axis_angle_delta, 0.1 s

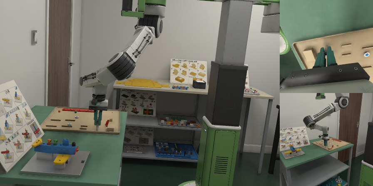R 566 19 48, 0 0 -100, 100 6 0, 11. Base. Camera 383 1546 528, -2 -98 -20, -100 0 7

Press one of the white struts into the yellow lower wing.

position: 0.0 0.0 0.7; rotation: 0.48 -0.88 0.03 0.1; gripper: 0.0
base: 0.0 0.0 0.0
